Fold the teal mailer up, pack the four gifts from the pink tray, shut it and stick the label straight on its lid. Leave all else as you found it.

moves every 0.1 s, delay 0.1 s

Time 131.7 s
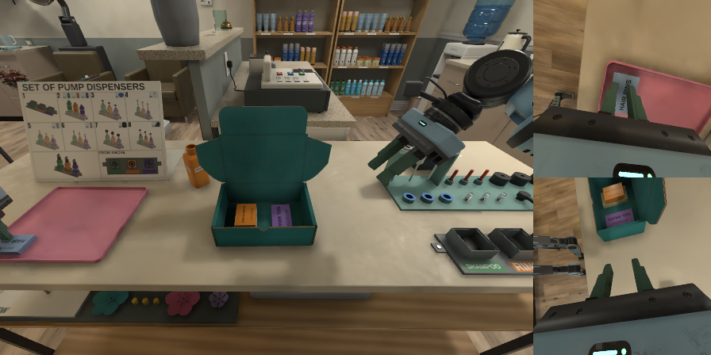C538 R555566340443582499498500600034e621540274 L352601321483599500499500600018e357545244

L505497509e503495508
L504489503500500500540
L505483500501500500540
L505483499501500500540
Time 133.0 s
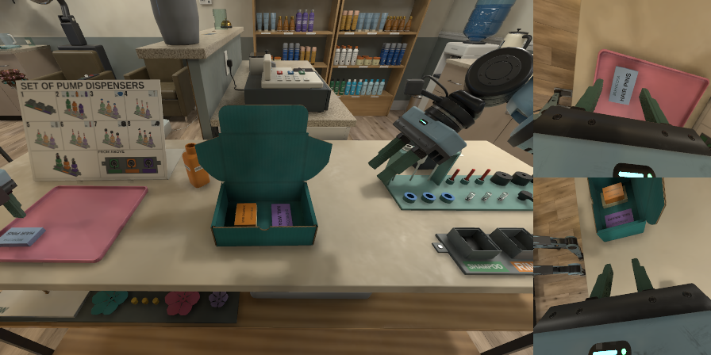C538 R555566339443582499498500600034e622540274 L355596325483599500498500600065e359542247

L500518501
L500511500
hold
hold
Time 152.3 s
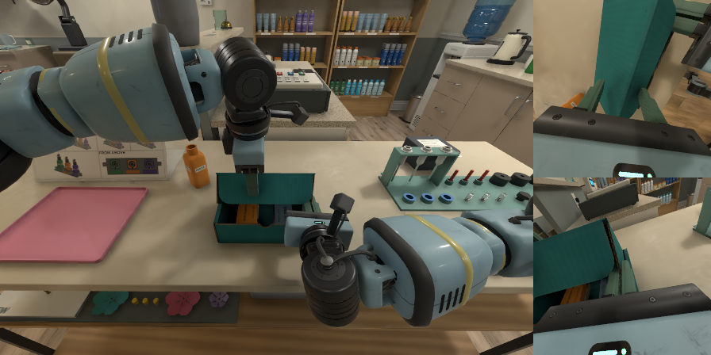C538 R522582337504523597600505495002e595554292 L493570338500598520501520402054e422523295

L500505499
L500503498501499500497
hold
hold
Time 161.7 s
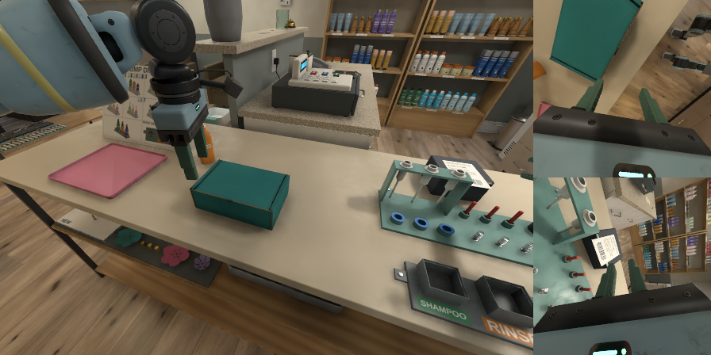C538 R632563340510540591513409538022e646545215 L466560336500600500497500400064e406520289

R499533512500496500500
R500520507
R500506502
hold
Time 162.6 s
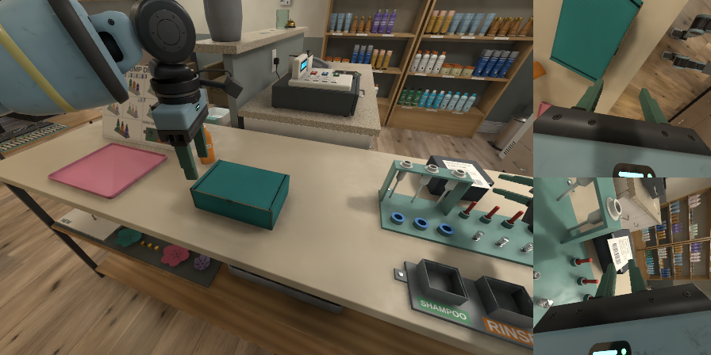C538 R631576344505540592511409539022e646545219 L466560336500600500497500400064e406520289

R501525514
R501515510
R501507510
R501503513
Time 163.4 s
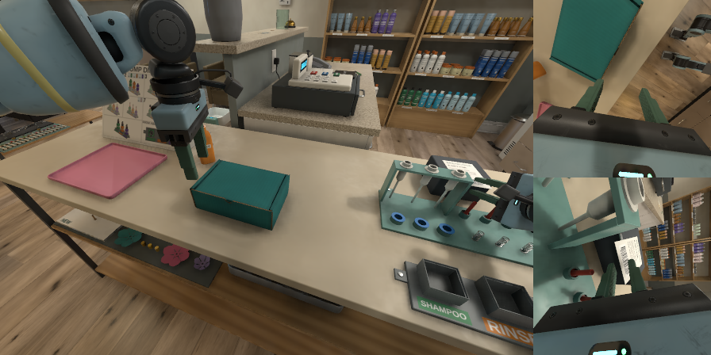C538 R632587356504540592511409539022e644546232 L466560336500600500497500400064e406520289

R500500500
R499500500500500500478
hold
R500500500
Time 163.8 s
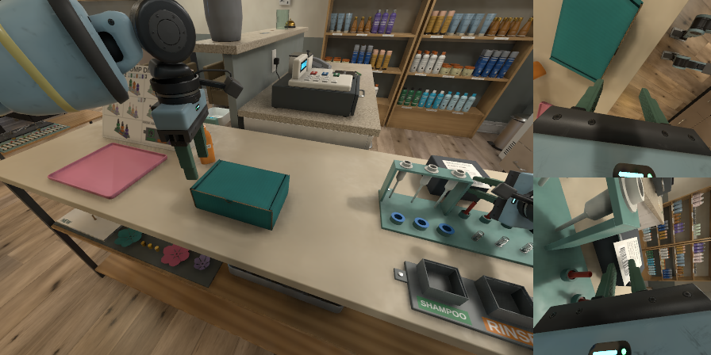C538 R632587356504540592511409539020e644546232 L466560336500600500497500400064e406520289

hold
hold
hold
R500499496
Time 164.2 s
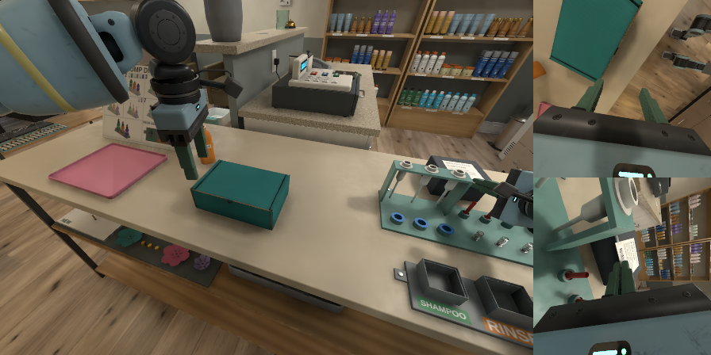C538 R632586356505538592510408538002e644546232 L466560336500600500497500400064e406520289

R499490492
R498480488
R499468488
R501462496
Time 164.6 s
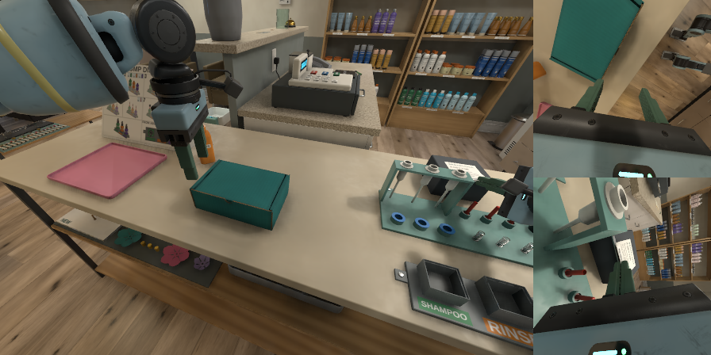C538 R632581353505539592511408539000e645545228 L466560336500600500497500400064e405520289

R502457503
R502455503
R500457500
R499474499
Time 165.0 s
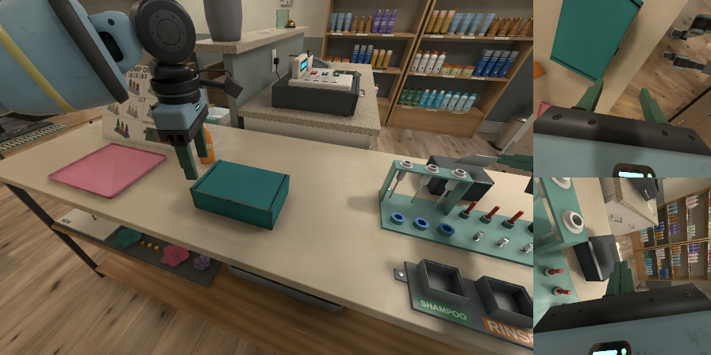C538 R633563353505540592511409539000e645543227 L466560336500600500497500400064e406520289

R500492500
hold
R500500500
R496499499 L499500501500500500496
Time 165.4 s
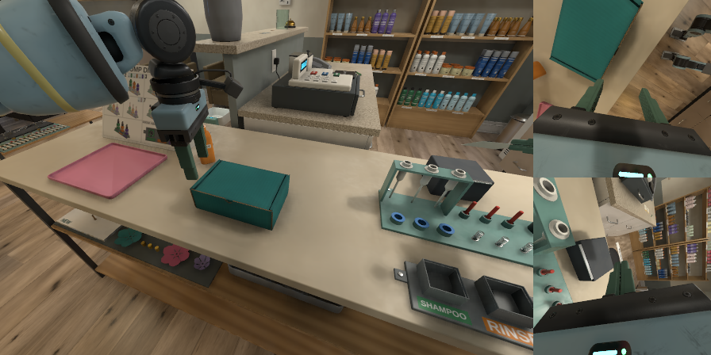C538 R633556353505540592511409539000e645542227 L466560336500600500497500400064e406520289

R480493497501500500500 L498501507501501497500
R462487496 L496503513502502495495
R452487496502501499500 L494504516502502494500
R450490497 L494504517502502494496
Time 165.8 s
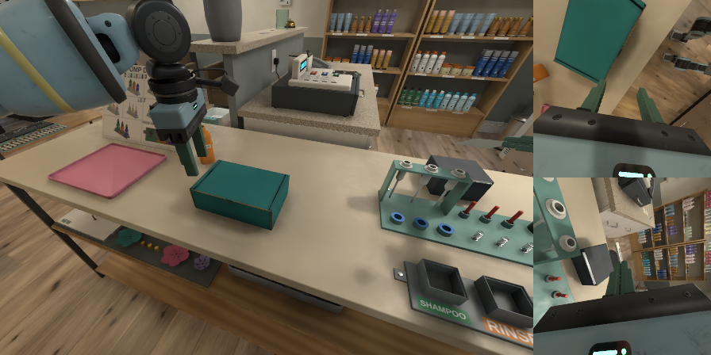C538 R624553352505539592511408538000e645542228 L465560339504600501495501400055e404522289

R450494497502501499500 L495504517502502494500
R450497498 L495504516502502494495
R449500499502500500500e491494528 L495504516502502494500
R448501500502500499500e489493531 L495504516502502494495
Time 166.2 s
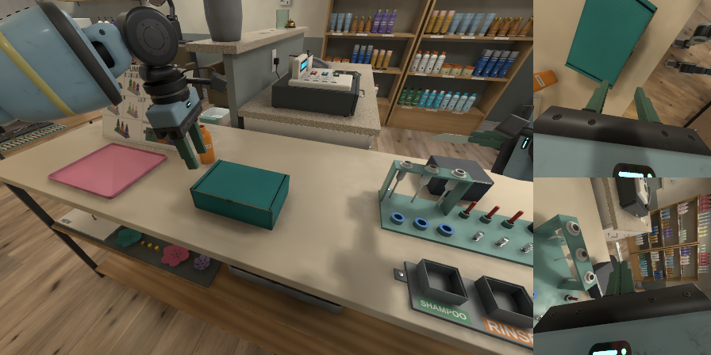C538 R602550350507536593511407535000e643540236 L463562346513599503493504400046e403525289

R449501500502501499500e487492535 L495504516502502494500
R450501500 L495504516502502494496
R450501500501501499500 L495503516502502494500
R450503500502501499500 L495504516502501494495
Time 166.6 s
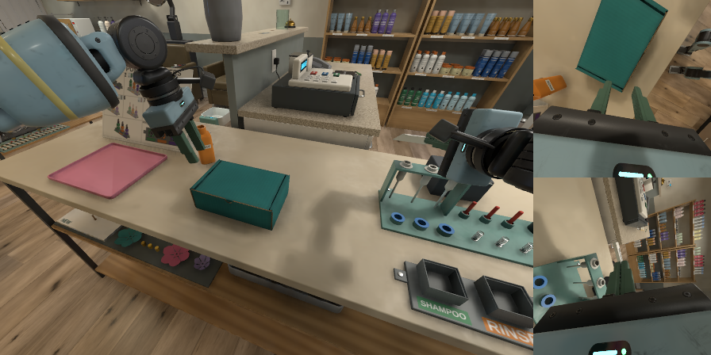C538 R580550350508533594510406532000e637537252 L461564353523597505490508401037e402528290

R450505501502500499500e472496542 L495504516502501494500
R450507501502500499500e468494541 L495504516502502494496
R450508501502501499500 L496504516502502494500
R451510501502501499500 L498505516502502494495
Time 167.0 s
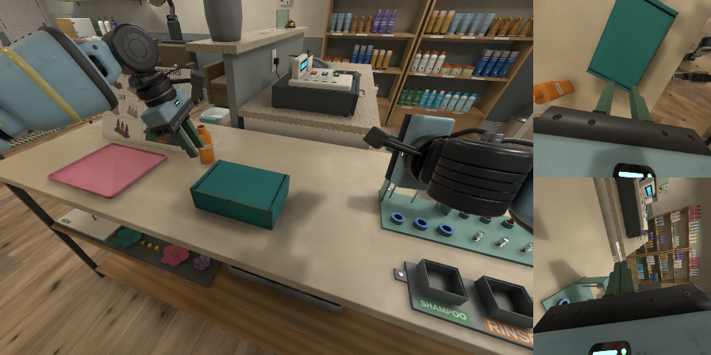C538 R558552350509530595510405529000e625535270 L459565360532594507488511401028e403531291

R451512502 L501507516502502494500
R451513502502500499500e457503532 L503507515502502494496
R451513502 L505508514502502494500
R451513501502501499500 L507508513502502494495
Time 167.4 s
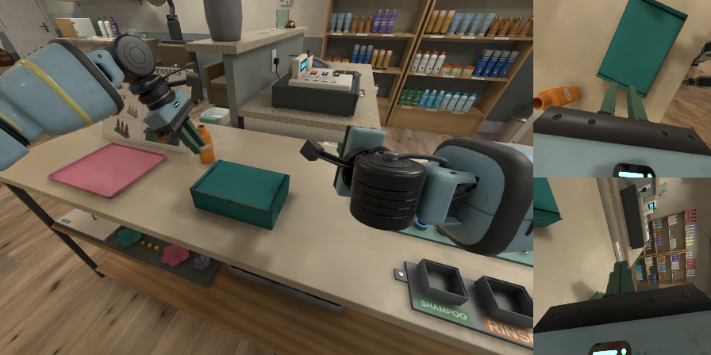C538 R536557350510528596509404527000e607537286 L459568367541591508486515402019e406535293

R452514501502501499500 L510508511502502494500
R452514502502500499500e450508518 L512508509502501494496
R452513502502500500500e450506514 L513508508502501494500e508504504
R451512502502501500500e451508510 L512508507502502494500
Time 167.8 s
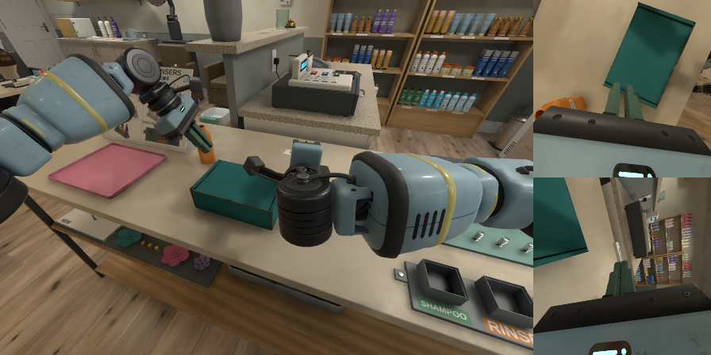C538 R514563351511525596508403524000e585540295 L463571372550586510485519403009e411538294

R451513502502501499500e448510507 L513507507502502494500
R451514501502500499500e449511504 L514509507502502494491
R452514501502500499500e451511500 L513509507502502494500
R455511501e454509497 L512507506502502495500
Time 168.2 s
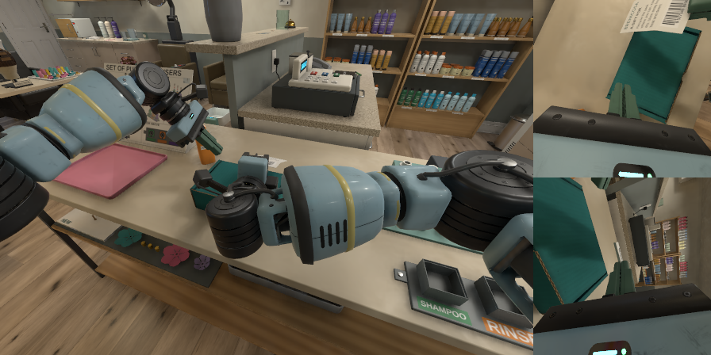C538 R493569351513522597508403521000e562545299 L469575375558581510484523404000e415541296

R472507501501500500500 L508504504501501497500
R491503500
hold
hold
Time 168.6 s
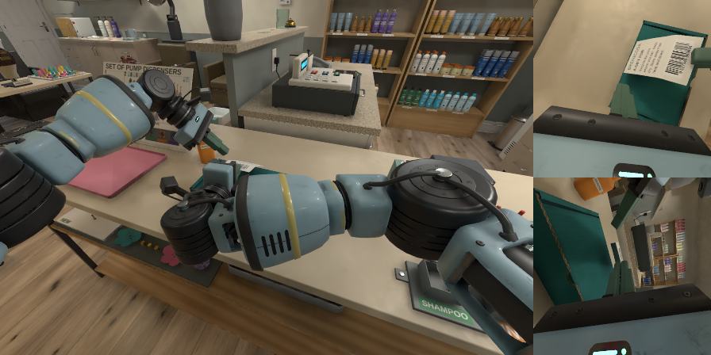C538 R480571352514520597507402519000e549547298 L472576377562578510484525405000e418543297

R497504494500499500500
R494508489
R495510491
R499510497 L502501499
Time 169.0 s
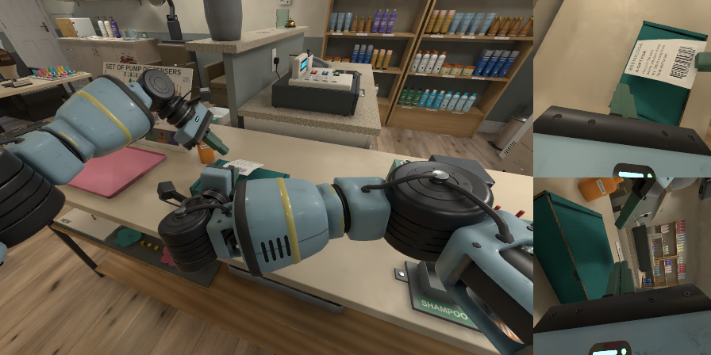C538 R479573349513520597507402519000e548548297 L472576377562578510484525405000e418543297

R500512498 L511504496
R499513496 L521508492
R498512496 L526509490
R498512496 L527509489
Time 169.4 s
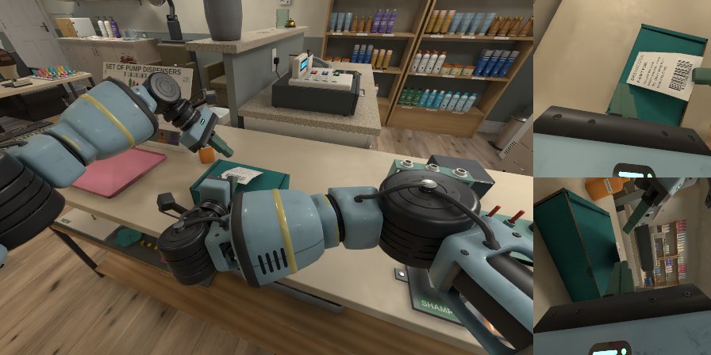C538 R478578347513520597507402519000e547551297 L477578375562578510484525405000e417544296

R499512496 L526509489500499499500
R499512496 L525510490
R499507498 L515510494
R500503499 L505509497
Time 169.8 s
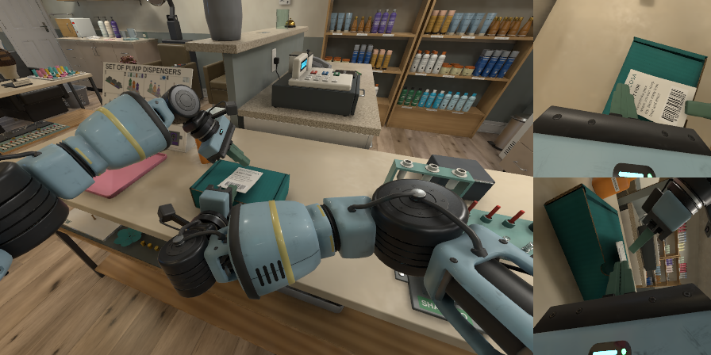C538 R478583346513520597507402519000e546555297 L488582370562578511485525404000e417548296

L499508499e498500499
L499506499
hold
hold
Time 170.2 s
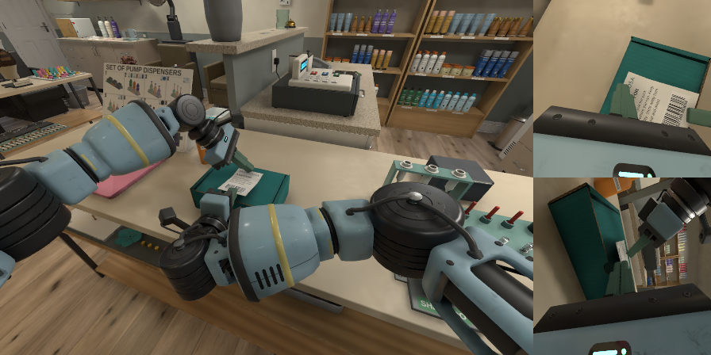C538 R478585346513520597507402519000e546555296 L489586369562578511485525404000e416549296

hold
R499497499500500500511
R499496499
R499497498 L500502500500500501500
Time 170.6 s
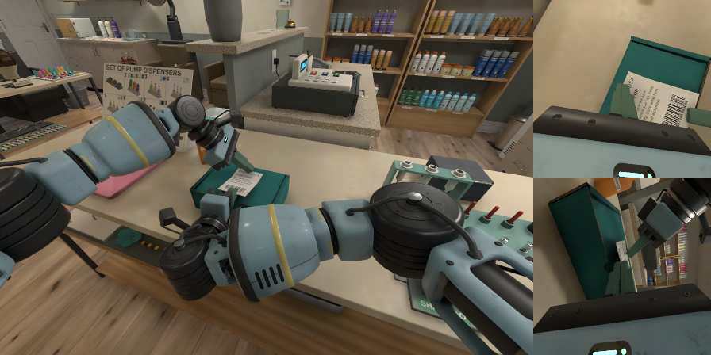C538 R478584346513520597507402519011e546555297 L489586369562577511485525404000e416550296

R498499496
R496499488
R494498480499500500500
R499491482492500502500e504492502
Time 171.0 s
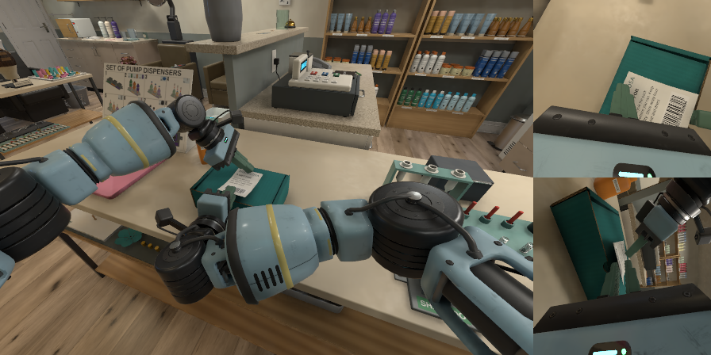C538 R476583342512520597507402520011e544555296 L489586369562578511485525404000e416549296

R508485489485500505500
R513481493483500507500
R512483493484500506500
R507489495490500503500
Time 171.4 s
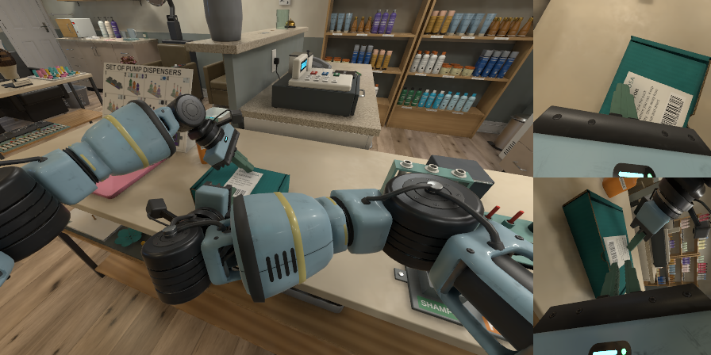C538 R479577337510538592513408537011e550552298 L489586369562578511485525404000e416549296

R502496499496500501500
hold
hold
R500501500
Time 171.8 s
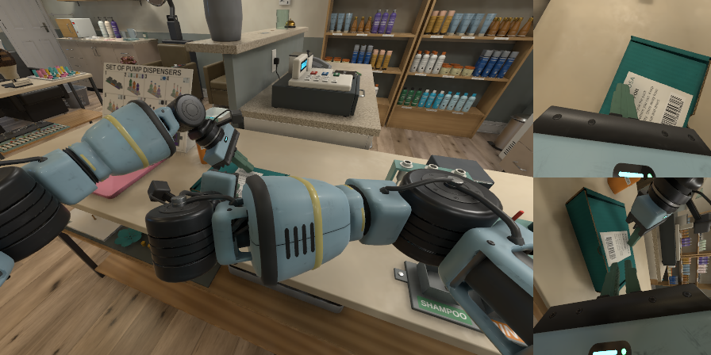C538 R481574336509547588516412545011e553551298 L489586369562578511485525404000e416549296

hold
R500501500
R500501500
hold
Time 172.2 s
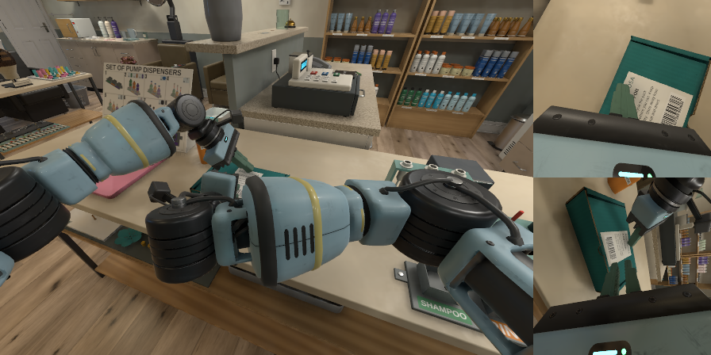C538 R481575336509547588516412545011e553551298 L489586369562578511485525404000e416549296

hold
R511497500496499500505 L501497498
R523494500491497500510 L503492493
R529493499489497499500 L506493478
R528493499490497499504 L506498467
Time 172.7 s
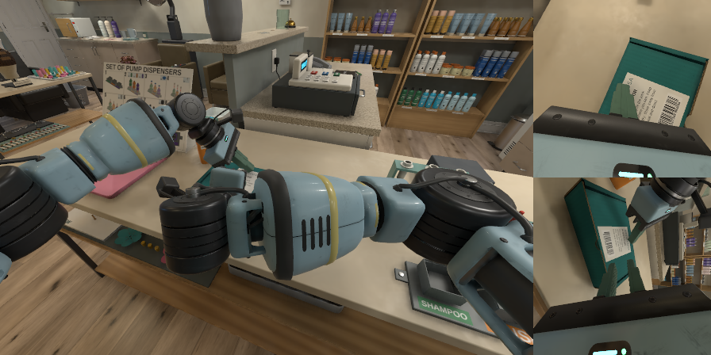C538 R486574336507552585515415551021e558550298 L490585368562578511485525404000e415549296

R526493499490497499500e530493499 L503505476
R527493499489497499505e531487498 L501509491
R528493500489497499500e530484497 L501507499
R528493500490497499505e531479495 L500502500
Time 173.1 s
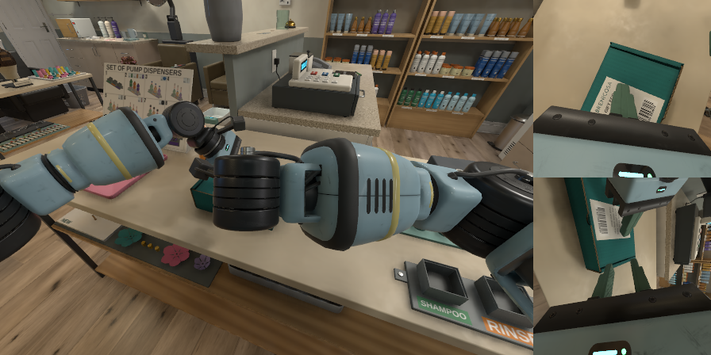C538 R498571335504565576511424564030e572547298 L492586358562578511485525404000e407550293

R527493499490496499500e531482493 L500495500
R527492499489496499505 L497492498
R527493499489497499500 L483494485
R527493499490497499505 L470500474
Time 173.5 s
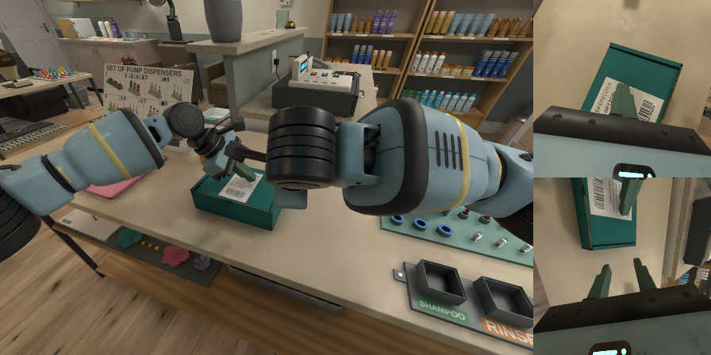C538 R510568335502576565505435576040e585541296 L491586358562578511485525404000e407550293

R526492499490497499500 L476506480
R526493499490497499505 L492509492
R528494500493498500500 L500507499
R526494500496499500500 L501502500
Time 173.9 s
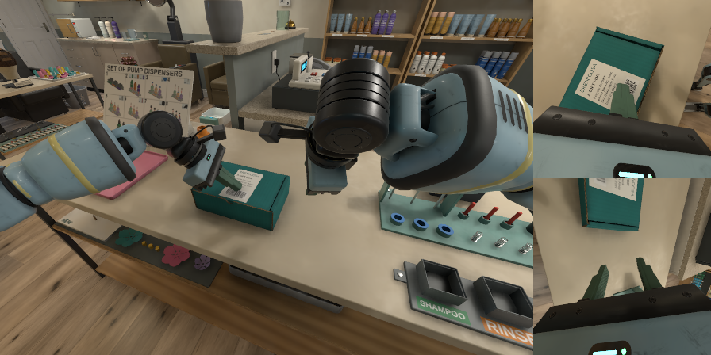C538 R522565335500585553500447585050e595540292 L483587351562578511485525404000e396552288

R515496499 L500495500
L499491504
R500500500 L496493523e513493508
L493498540e526495514
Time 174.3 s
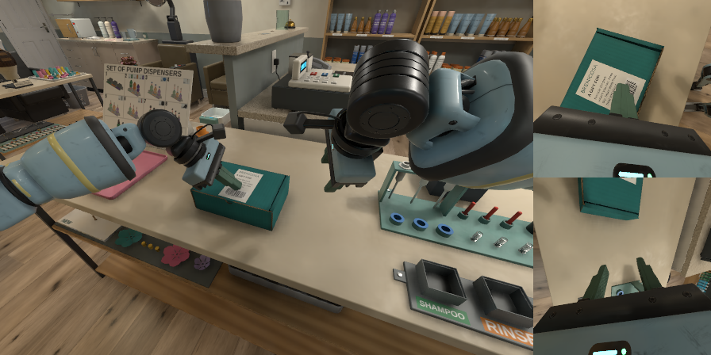C538 R529563335500587550500450587050e600540290 L482586351562578511485525404000e396551288

L496504530
L499508511
L499506501
hold
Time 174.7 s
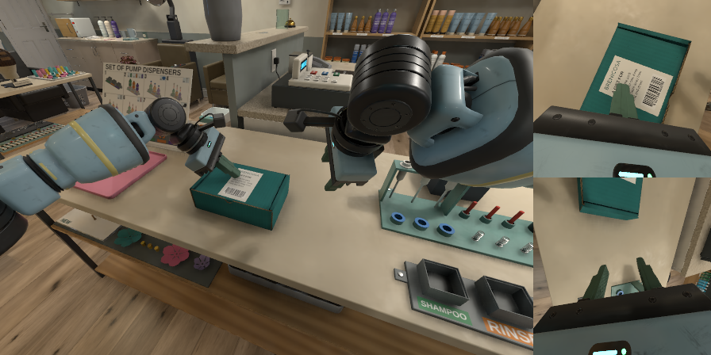C538 R529563335500587550500450587050e600539289 L481586362562578510485525404000e404550292

L500496500
L500491500
hold
L500497499
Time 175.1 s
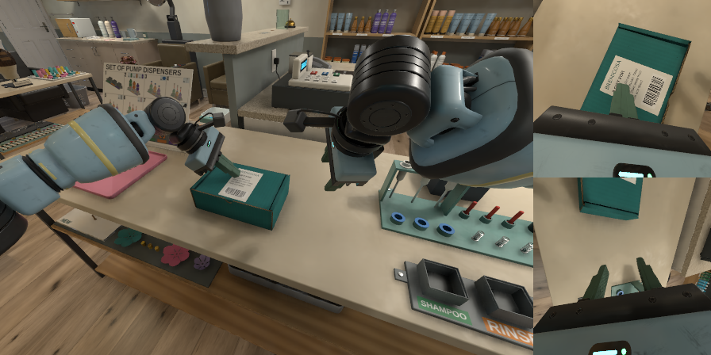C538 R529563335500587550500450587050e600540290 L481585362562578511485525404000e404550292

hold
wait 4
R500499500
hold
hold
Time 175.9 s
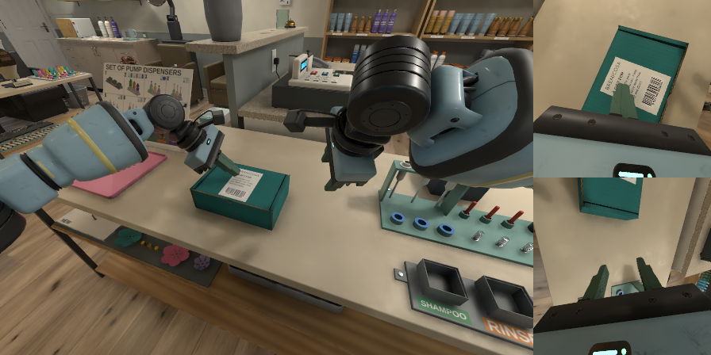C538 R529562335500587550500450587050e600539290 L481584362562578511485525404000e404549292

hold
L487490487502500500510
L473480473504500500520
L464476469505500500500e453491473
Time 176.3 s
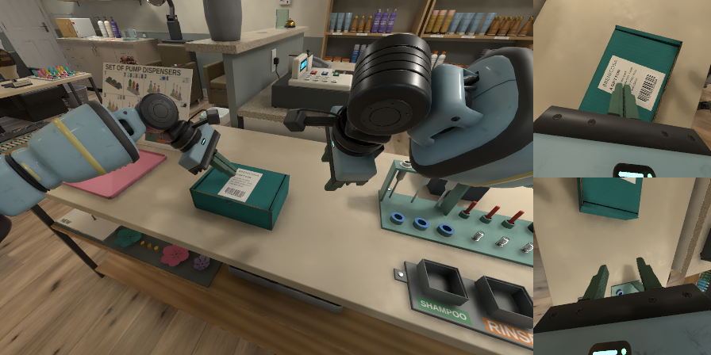C538 R529562335500587550500450587050e600539289 L477581358562578512485527405009e400549290

L462479472505500500514e457492471
L460482475504500500500e461495470
L457484476504501500510e463496467
L456484477504501500500e466496466
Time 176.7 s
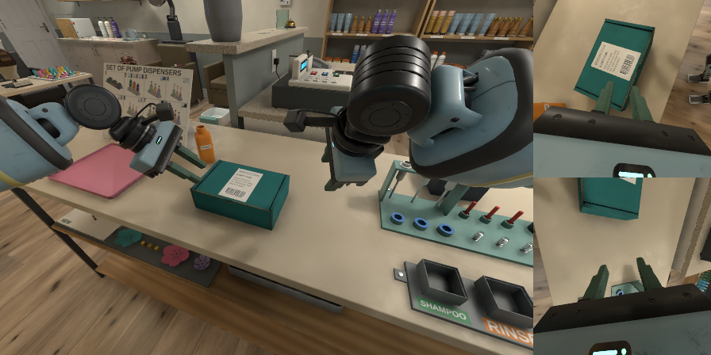C538 R529563335500587550500450587050e600539290 L460573347561577518485534407037e381546278

Re501497499 L456484477504500500510e469496465
L457485477504500500500e472497464
L460486479504501500500e476497465
R500500500 L475492487
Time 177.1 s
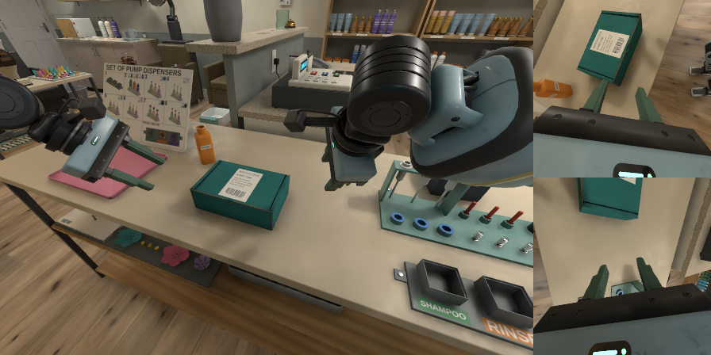C538 R529563335500587550500450587050e600539290 L441566337562575524485540410050e367544263

L492498496501500500500
hold
L501500501
hold
